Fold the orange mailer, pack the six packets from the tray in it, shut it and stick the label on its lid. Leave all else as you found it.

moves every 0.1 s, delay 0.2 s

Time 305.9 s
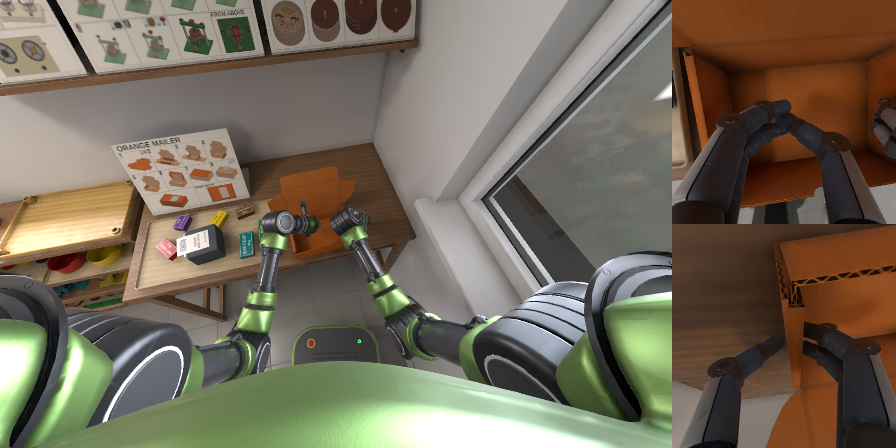C560 R518699362483591539404493474019t500488644i512524645m488525645e550655259 L478693353500592539599496510000t500500642i512499644m488501642e448656245 E498560

R513479511491498510500t500494500i500499500m500499500 L463489492
R518494516487496515500i500496500 L461498494
R515509513490497513500i500497500m500498500 L472511496
R508520506495498507500t500499500 L487520498
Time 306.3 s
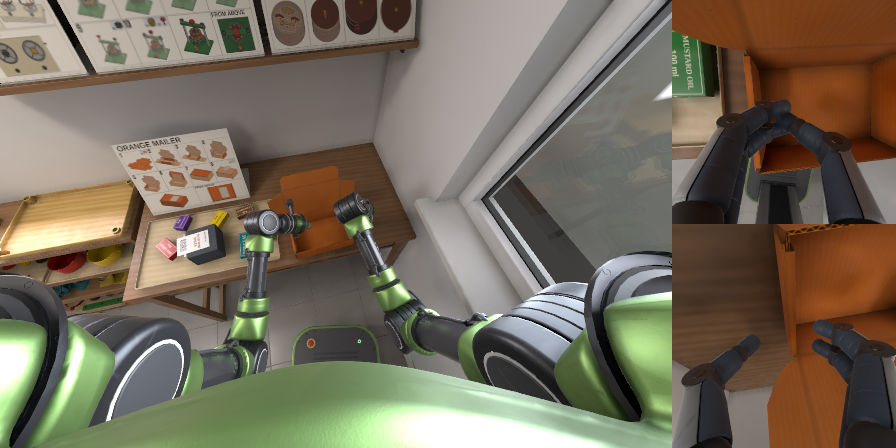C560 R520687364478591535405487473056t500465646i512539646m488538647e549654263 L467684349499592539599496513000t500500642i512499644m488501642e447656242 E498560

R503523500 L497522498
R501518498 L500518498
R500513498 L500513498m500511495
R500513498 L500514498m500510496
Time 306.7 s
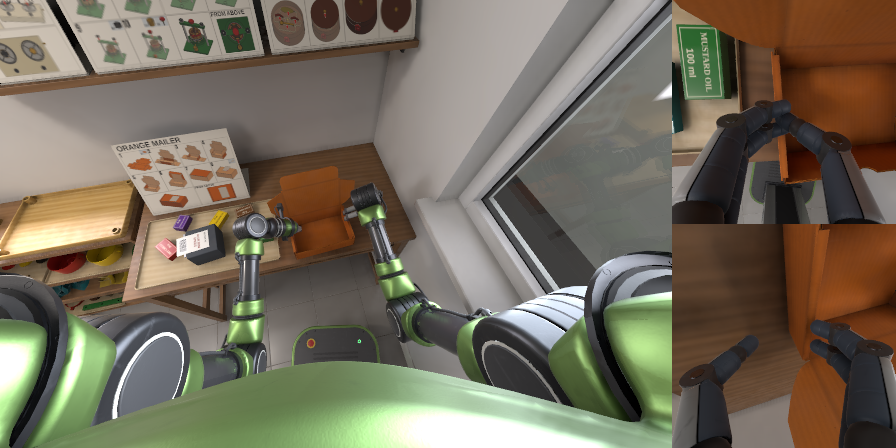C561 R523692367466591526408474472055t500464645i512536646m488536646e551653267 L460690348499592539599496513000t500500642i512499644m488501642e447656239 E498560

Ri500495501
R501507500i500493501
R501502500i500491500 L500508499
R501495500i500490500 L500502498
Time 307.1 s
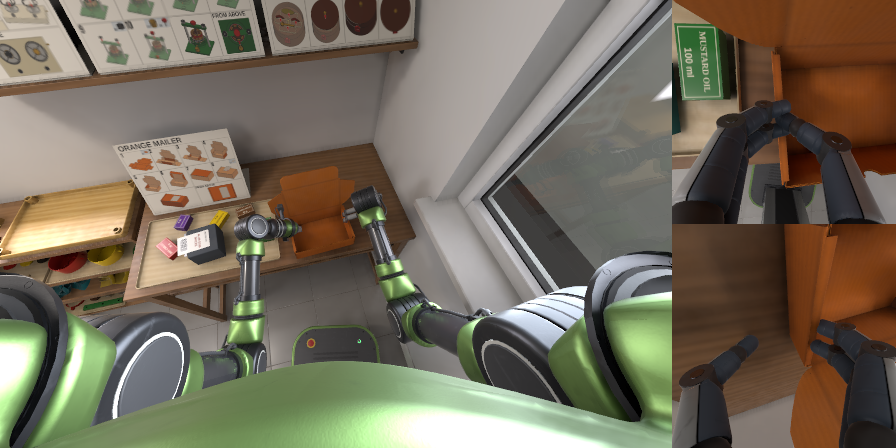C560 R523695369465590526408473472058t500463645i512541647m488536646e551654268 L460691350499592540599495512000t500499642i512499644m488502641e447657241 E498560

R500484500i500488499m500499501 L500490499
R503473498501500498500i500488499m500499501 L500479498
R513468486508501496500i500489499 L500478499
R525470472514501494500i500500499
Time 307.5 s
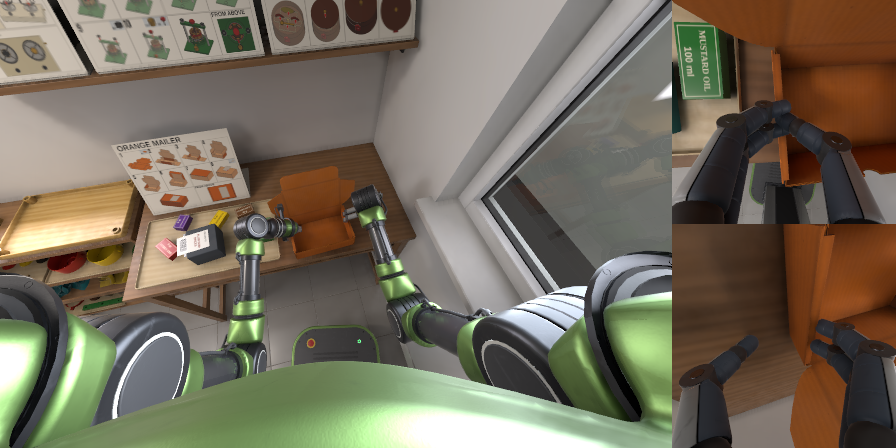C560 R524693367466591525408473472057t500463645i512539647m488536646e551653267 L460690348499592538599496513000t500499642i512498644m488502642e447656240 E498560

R532474462519502492500i500504500
R535475461521502492500i500506500 L501498498
R535476461521502492500
R536477462521501492500
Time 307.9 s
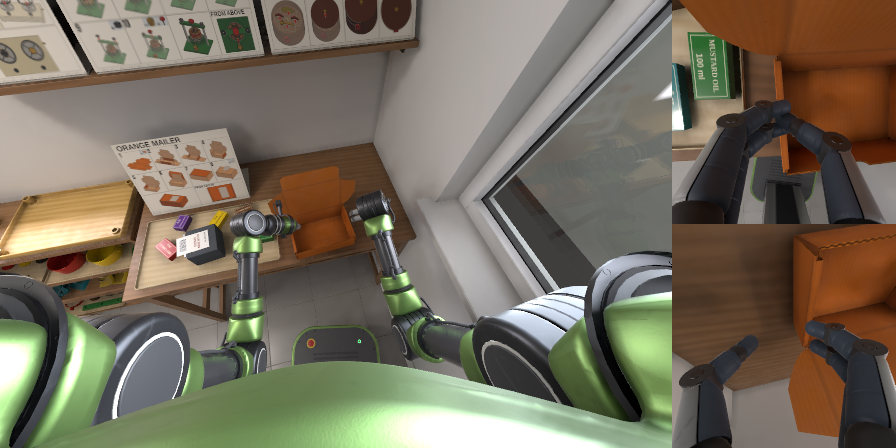C561 R531682360472588538406483470053t500463645i512532646m488535647e554656255 L460684348499592539599496513000t500499642i512498644m488501642e447656241 E498560

R536477462521501492500
R534478464520501492500
R523484475514501495500
R511492487
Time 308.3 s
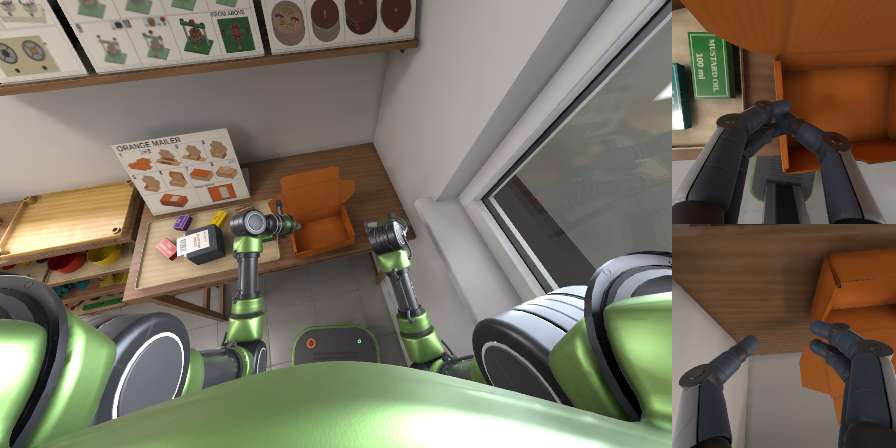C560 R544673347481578560405500470055t500463645i512535646m488535647e562655230 L460684348499592539599496513000t500499642i512498644m488501642e447656241 E498560

hold
hold
hold
L500500499
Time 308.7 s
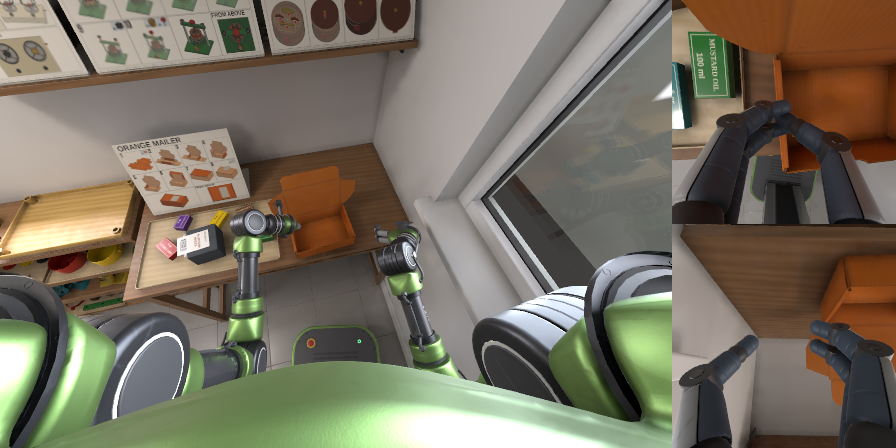C560 R549669342485571569405508471055t500463645i512535646m488535647e566652218 L460684348499592539599496513000t500499642i512498644m488501642e447657242 E498560

R500499498
R500498497
R500498497
R500499497
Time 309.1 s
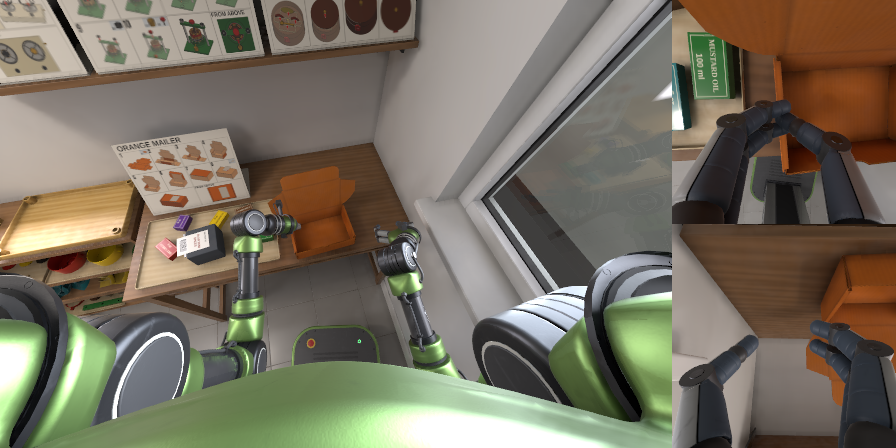C560 R549669341485571569405508471055t500463645i512535646m488535647e566652218 L460684348499592539599496513000t500499642i512498644m488501642e447656241 E498560

hold
hold
hold
L476498492497498501500t500487491i500511494m500506497
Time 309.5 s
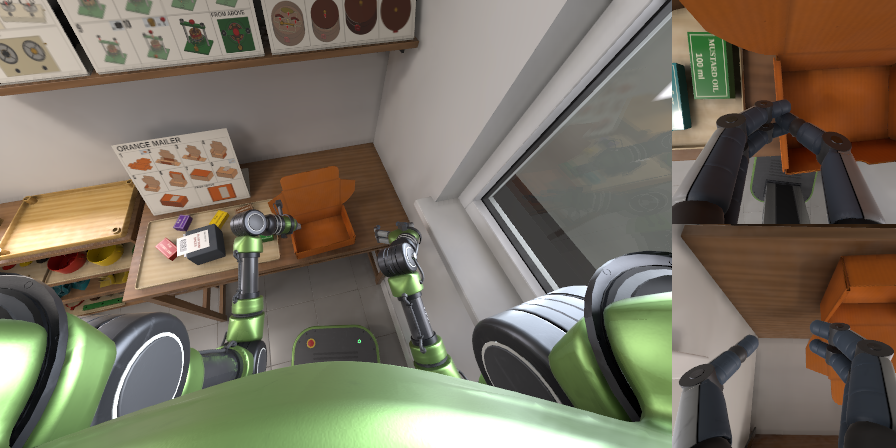C560 R549669341485571569405508471055t500463645i512535646m488535647e567652217 L460685348499592539599496513000t500499642i512498644m488501642e447656241 E498560

L452496486494496501500t500509501i500490501m500486503
L435495482492495500500t500534504i500471503m500465505
L432496482492495500500t500540504i500465503m500458505
L431498485492495500500
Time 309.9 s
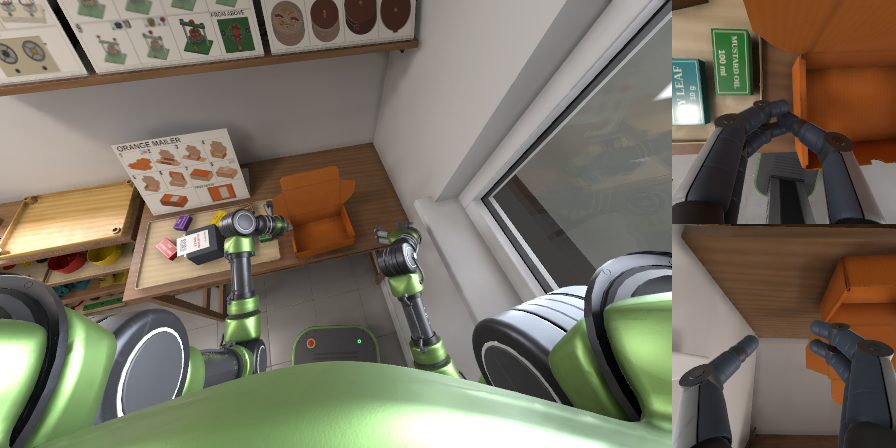C560 R549669341485571569405508471055t500463645i512535646m488535647e566652217 L450684345497594535599497516000t500503642i512495645m488498642e447656242 E498560

L432500488492495501500t500520499i500479499m500480499
L440508492492496501500t500510499m500491499
L451517495493497501500
L467528497
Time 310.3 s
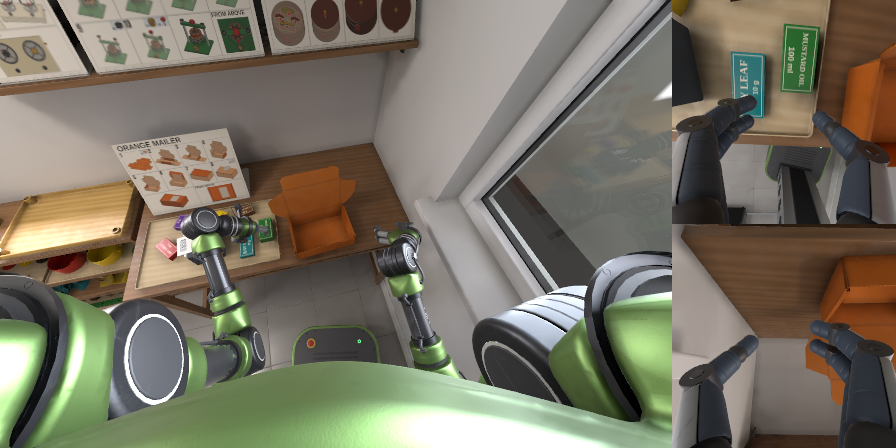C560 R550669341485571569405508471055t500463645i512535646m488535647e567652217 L425683341496597525598498522065t500542646i512461647m488458647e445656247 E498560

L481532498
L492524498i500499500
hold
hold
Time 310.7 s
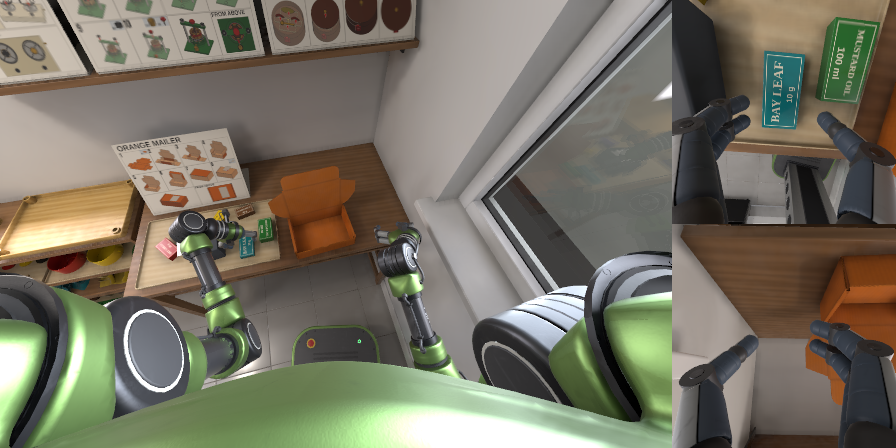C560 R550669341485571569405508471055t500463645i512535646m488535647e567652217 L414693340496598520597500524072t500545645i512456646m488456647e442656251 E498560

L500500499500499500500
hold
hold
L501511499
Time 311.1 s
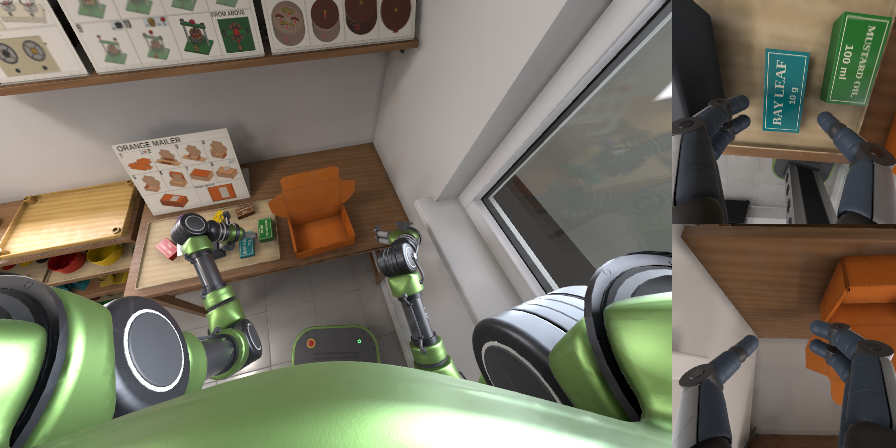C560 R549669341485571569405508471055t500463645i512535646m488535647e567652217 L414695339495598520597500524072t500545645i512456646m488456647e442656251 E498560

L501523498
L502529498
L501525499
L501516499
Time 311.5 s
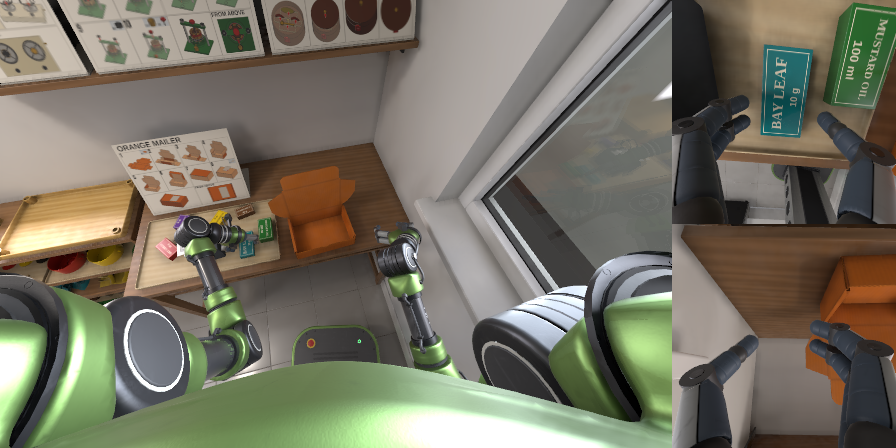C560 R550669341485571569405508471055t500463645i512535646m488535647e567652217 L414700339495598520597500524072t500545645i512456646m488456647e442656250 E498560

hold
hold
hold
L500499499
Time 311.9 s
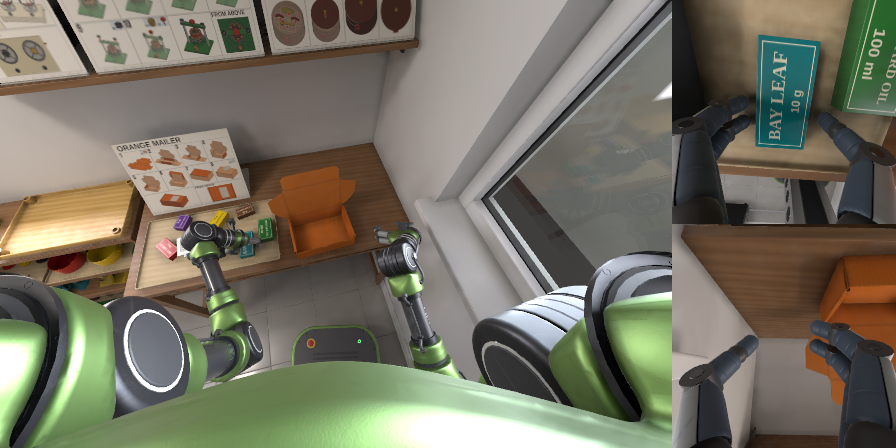C560 R550669341485571569405508471055t500463645i512535646m488535647e567652217 L414706339495598520597500524072t500545645i512456646m488456647e443656249 E498560

hold
hold
L500499500
hold
hold
L500499499
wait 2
Lt500492500i500509500m500508500
Lt500488500i500512500m500512500
L500500499t500488500i500512500m500512500
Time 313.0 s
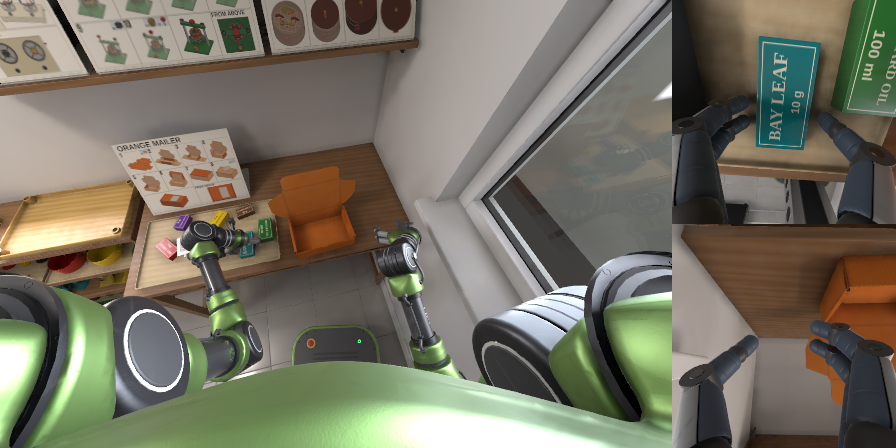C560 R550669341485571569405508471055t500463645i512535646m488535647e567652217 L414706339495598520597500524072t500545645i512456646m488456647e443656249 E498560

Lt500499500i500501500m500501500
Lt500492498i500506499m500506499
Lt500481495i500514497m500514497
Lt500471490i500523494m500523494
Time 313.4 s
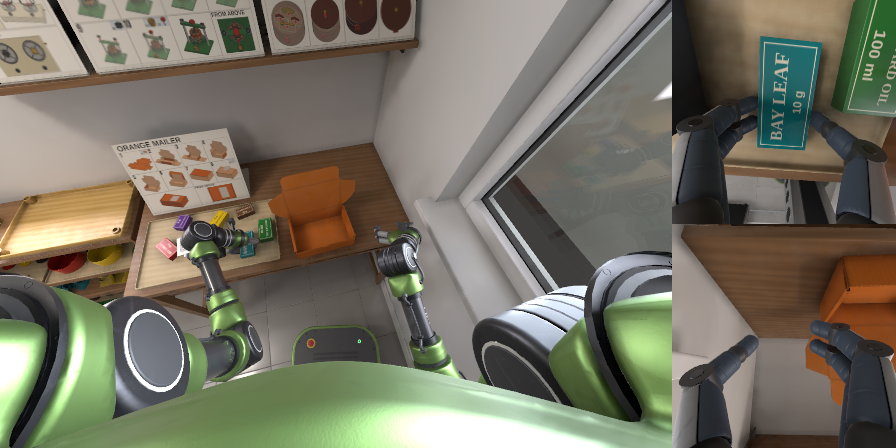C560 R550669341485571569405508471055t500463645i512535646m488535647e567652217 L414706340495598520597500524054t500536646i512465647m488465647e443656249 E498560

Lt500474492
Lt500474492i500524494m500524494
hold
L501500499
L501501499
L500494499
L500482499
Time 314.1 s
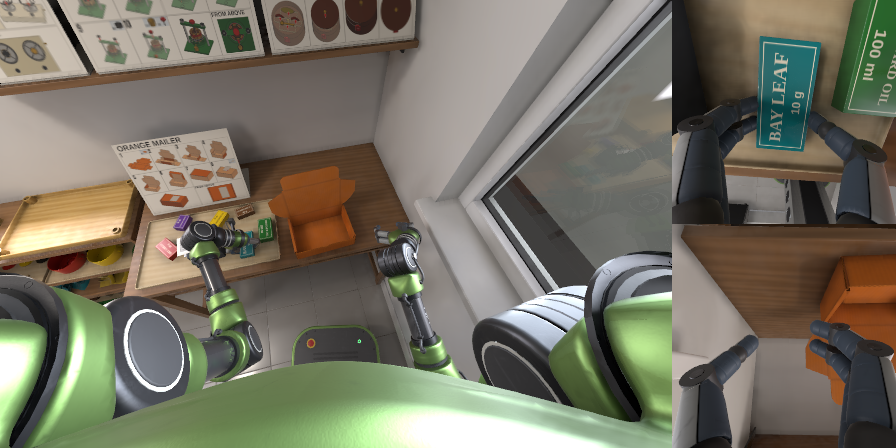C560 R550669341485571569405508471055t500463645i512535646m488535647e567652217 L414706339495598520597500524047t500532644i512467646m488467646e443656249 E498560

L500464499
L500448499
L509446500
L524456501499500501500
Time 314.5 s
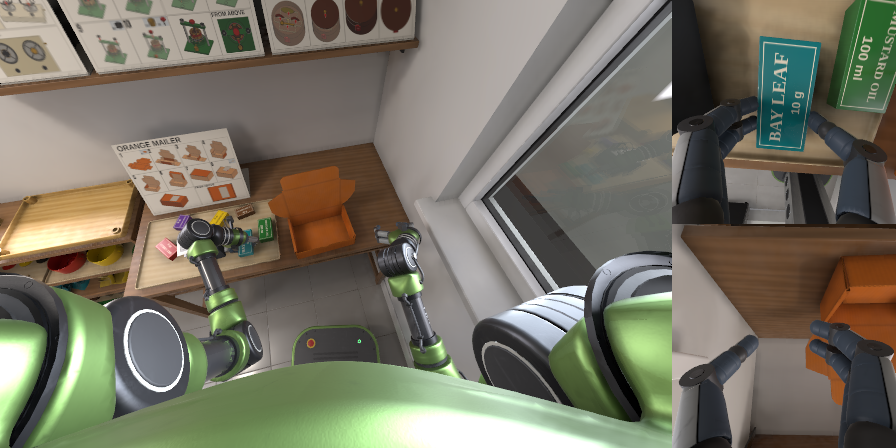C560 R550669341485571569405508471055t500463645i512535646m488535647e567652217 L414700339495598520597500524047t500532644i512467646m488467646e442656250 E498560

L543472503498499501500
L557486505498499501500
L567495507498499501500
L571499509499499501500
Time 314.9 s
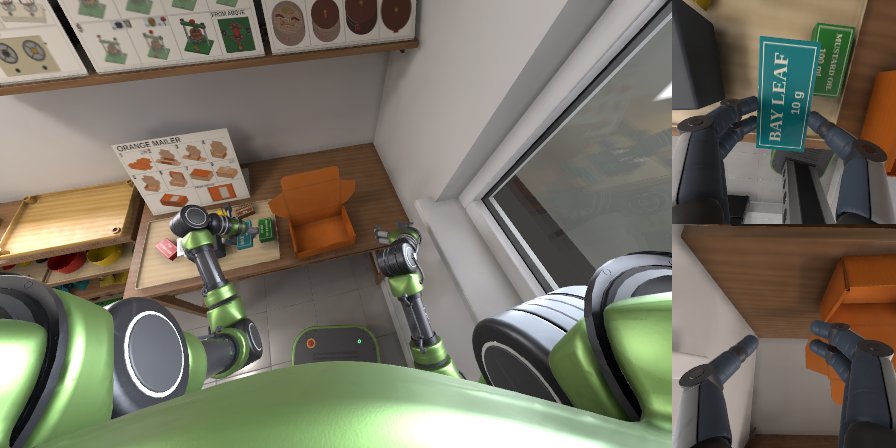C560 R550669341485571569405508471055t500463645i512535646m488535647e567652217 L421684340494598519597501525047t500532644i512467646m488467646e443656251 E498560

L572500511
L572500513500499500500
L571500514
L571499514501499499500
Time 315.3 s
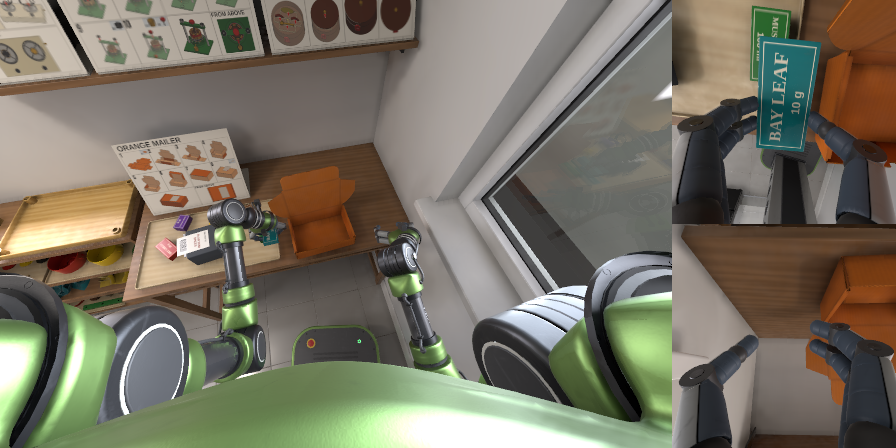C560 R549669341485571569405508471055t500463645i512535646m488535647e566652217 L446683344492598517596504526047t500532644i512467646m488467646e446656249 E498560

L571499514
L571499513502499498500
L571499514502500498500
L570500514503500497500
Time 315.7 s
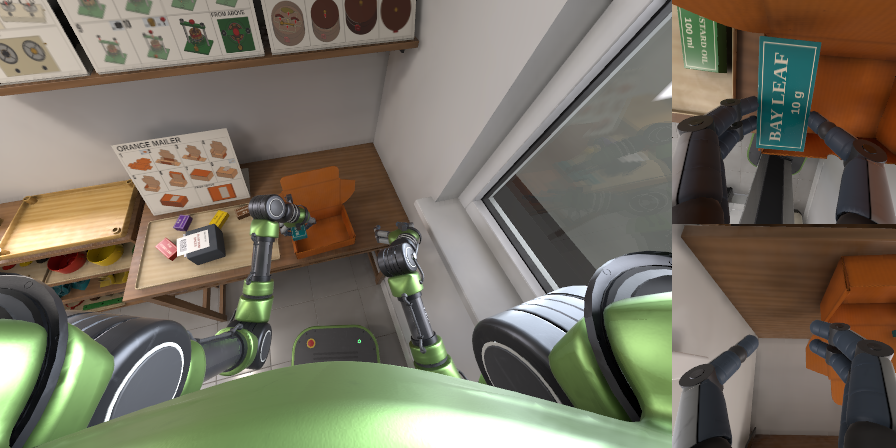C560 R549669341485571569405508471055t500463645i512535646m488535647e567652217 L471683349491598517596504528047t500532644i512467646m488467646e449656253 E498560

L557500511
L533500506
hold
hold
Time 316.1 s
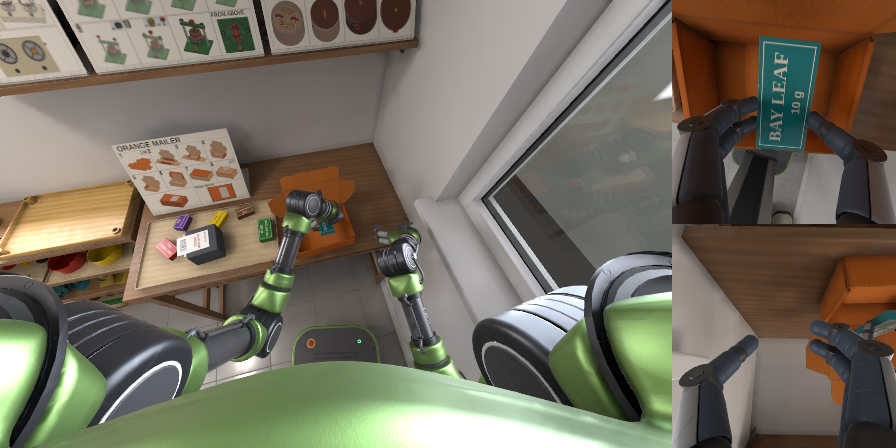C560 R549669341485571569405508471055t500463645i512535646m488535647e566652217 L496683354493598519596502528047t500532644i512467646m488467646e454654261 E498560

L499499499
hold
L499508499
L499523499
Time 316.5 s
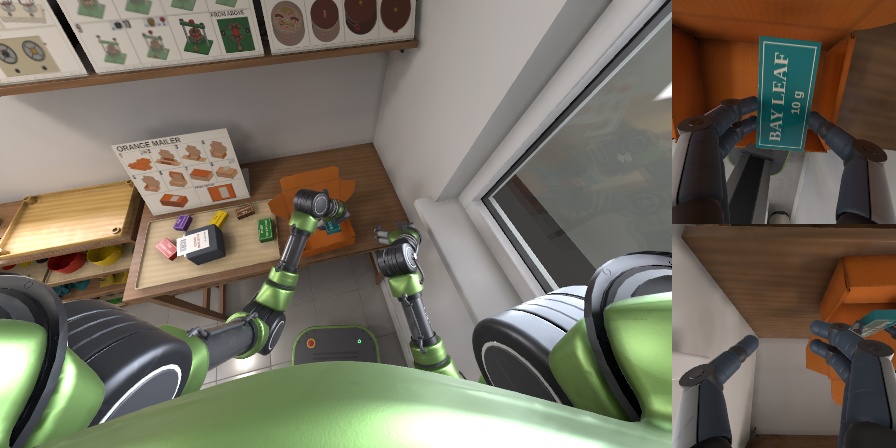C560 R549669341485571569405508471055t500463645i512535646m488535647e566652217 L499683354494598520596501528047t500532644i512467646m488467646e455654262 E498560

L499536499
L500540499
L500537499
L500533499
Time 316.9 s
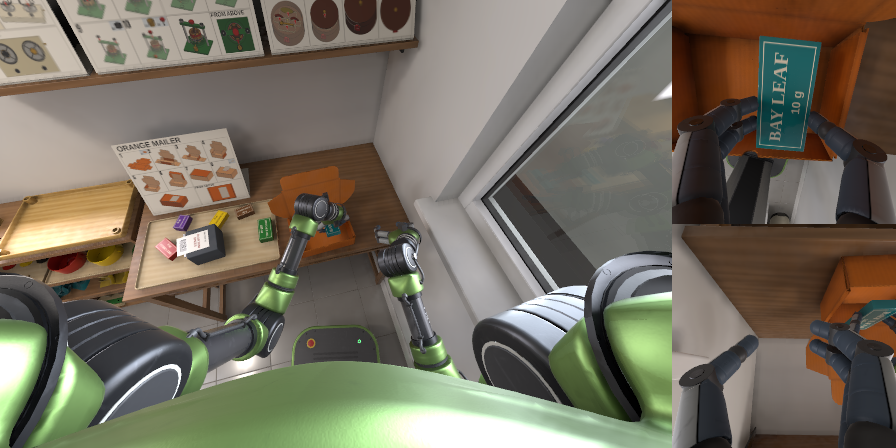C560 R549669341485571569405508471055t500463645i512535646m488535647e566652217 L499690354494598520596501528047t500532644i512467646m488467646e454654260 E498560

L500527499
L499521499
L499513499
hold
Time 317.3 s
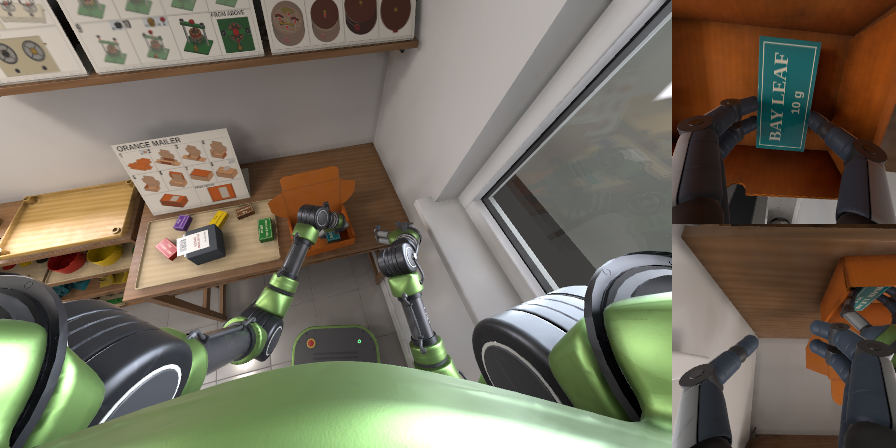C560 R549669341485571569405508471055t500463645i512535646m488535647e566652217 L499703354494598520596501528047t500532644i512467646m488467646e454655258 E498560

hold
L500500499
hold
hold
hold
